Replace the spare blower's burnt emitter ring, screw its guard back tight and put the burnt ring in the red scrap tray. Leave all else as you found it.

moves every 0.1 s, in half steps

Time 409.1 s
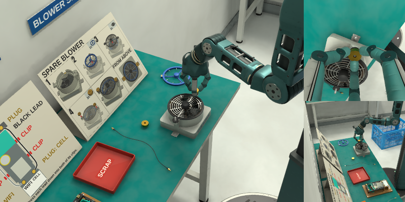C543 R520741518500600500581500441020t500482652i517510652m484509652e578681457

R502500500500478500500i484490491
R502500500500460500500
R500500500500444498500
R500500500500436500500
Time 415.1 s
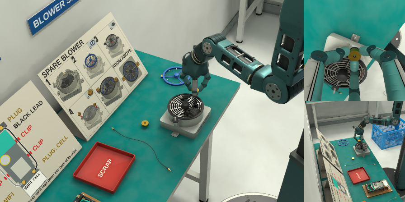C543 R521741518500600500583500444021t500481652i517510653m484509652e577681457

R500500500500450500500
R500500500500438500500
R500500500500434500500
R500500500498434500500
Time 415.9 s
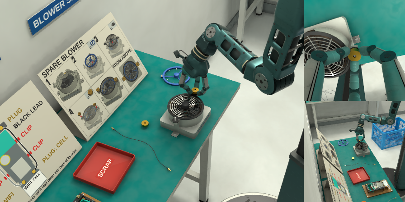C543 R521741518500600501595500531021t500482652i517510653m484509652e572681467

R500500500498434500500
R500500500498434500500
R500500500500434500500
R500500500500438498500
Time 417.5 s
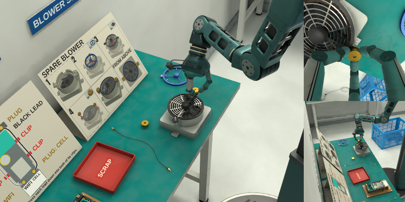C543 R521741518500600500548501588022t500481652i517510653m484509652e564678478

Rt500499500i501501500m499501500
Rt500498500i501501500m498501500
Rt500498500i502501500m498501500
Rt500494500i505503500m495503500
Rt500495500m496502500
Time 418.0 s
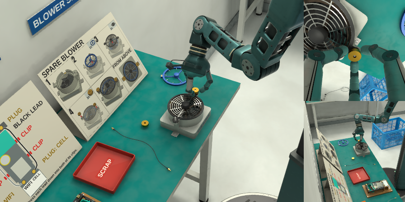C543 R521741518500600500548501588032t500476652i521512653m479512652e564678478

Ri503502499
hold
R500500500500506500500
R500500500500522500500
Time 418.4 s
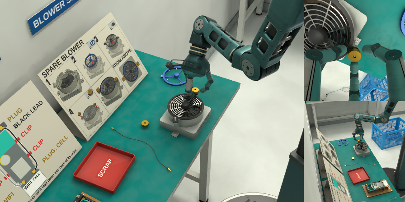C543 R521741518500600500551501586036t500474652i523513652m478513652e564678478

R500500500500544500500m499500500
R500500500500568500500
R500500500502586500500
R500500498502592500500
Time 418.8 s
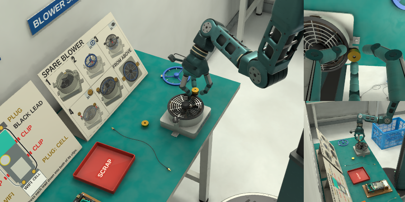C543 R521741519500600500587500549037t500474652i523513652m477513652e569680472

R500500498500592500500
R500500498500592500500
R502500500502592500500
R502500500502592500500
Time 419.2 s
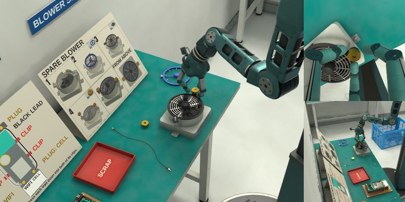C543 R521741518501600500599499483037t500474652i523513652m477513652e574681462

R500500498502588502500
R498500498502570502500
R498500500500548502500
R498500500500524500500
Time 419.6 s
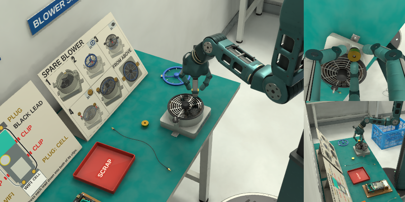C543 R521741518499600500581501441037t500474652i523513652m477513652e577681457

hold
hold
R502500500500500500500t500501500m501500500
Rt500505500i496498500m504498500
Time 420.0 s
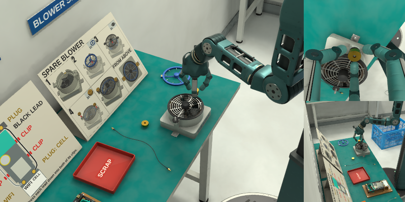C543 R521741518500600500580500440036t500474652i523513652m477513652e578681457

hold
Rt500505500i496498500m504498500
Rt500505500i496498500m504498500
Rt500505500i496498500m504498500
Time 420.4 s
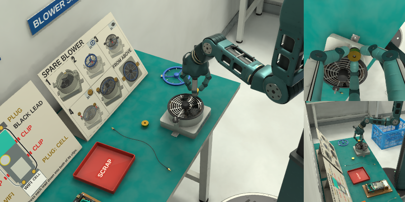C543 R521741518500600500580500440025t500480653i518511652m482510652e578681457

Rt500499500i496498500m504498500
Rt500502500i499500500m501499500
Rt500507497i494496497m507496497
R500500500t500513495i488493494m513493493
Rt500515493i484491491m516490490
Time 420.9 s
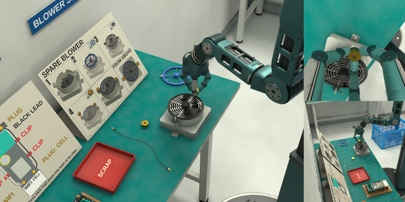C543 R521741518500600500580500440021t500482653i516509652m484509652e578681457

R500500500500490500500
R500500498500476500500m515491491
R500498498500460500500m515491492
R500498500500444500500
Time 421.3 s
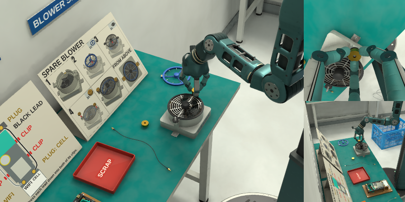C543 R521741518500600501591500459020t500482652i516509652m484509652e577681458

R500498500500436500500
R500498500500434500500
R500498500500434500500
R500500500498434500500
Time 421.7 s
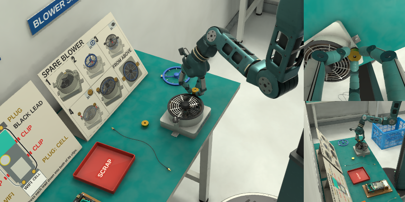C543 R521741518500600501600500507020t500482652i516509652m484509652e574681462

R500500500498434500500
R500498500500434500500
R500498500500434500500
R500500500500434500500
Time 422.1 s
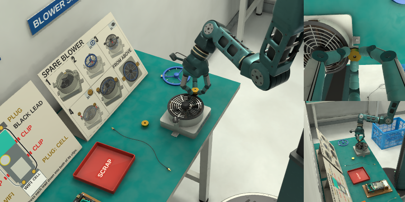C543 R521741518499600500585500553020t500482652i516509652m484509652e570680470

R500500500500434498500
R500498500500434498500
R500500500498442500500
R500500500498456500500
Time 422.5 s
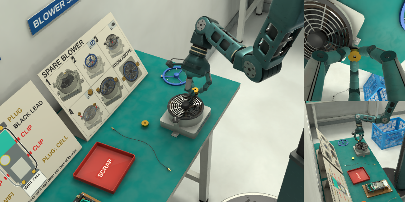C543 R521741518499600500554501584020t500482652i516509652m484509652e565679477

R500498500500476500500
hold
R500500500500498500500
hold
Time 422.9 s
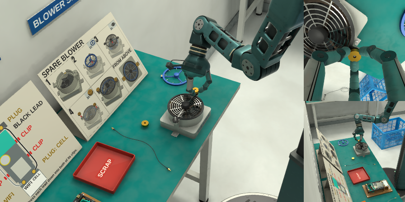C543 R521741518499600500547501588020t500482652i516509652m484509652e564678478

hold
Rt500509496i491494495m510494495
Rt500502499i498498499m502498499
Rt500499500i501500500m499500500
Rt500499500i501501500m499501500
Rt500498500i501501500m499501500
Rt500498500i502501500m498501500
Rt500493500i505503500m495503500
Rt500494500
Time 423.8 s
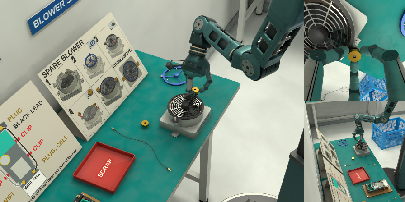C543 R521741518499600500547501588029t500477653i520511652m480511652e564678478

Ri503502500
hold
R500498500500506500500
R500498500500524500500
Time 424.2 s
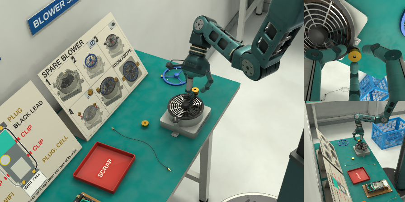C543 R521741518499600500549501587036t500473653i523513652m477513652e564678478

R500500500500544500500
R502500500500568500500
R502500500500584500500
R500500498500592500500
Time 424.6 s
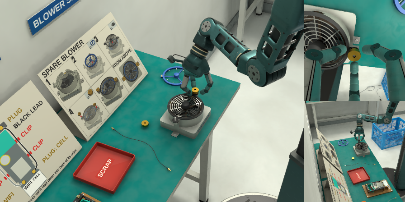C543 R521741518500600500583500556037t500473653i523513652m477513652e569680472

R500500498502592500500
R498500498502592500500
R500500500500594500500
R500500500500594500500
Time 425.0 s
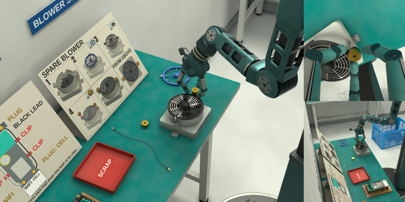C543 R521741518500600500600500491037t500473653i523513652m477513652e574681462

R500500498502586500500
R498500498502570500500
R498500500502548502500
R500500500500524502500
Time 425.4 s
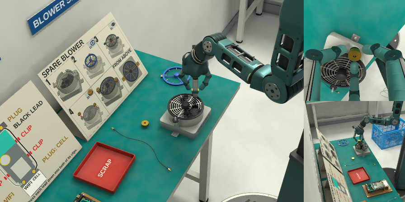C543 R520741518500600500582500443037t500473653i523513652m477513652e577681458

R500500498500508500500
hold
R500500500
Rt500505500i497498500m503498500
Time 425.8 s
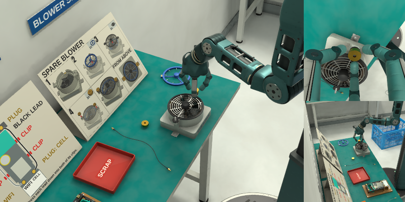C543 R520741518500600500580500440037t500473653i523513652m477513652e578681457

Rt500506500i496498500m504498500
Rt500506500m504498500
Rt500506500i496498500m504497500
Rt500506500i496498500m504497500
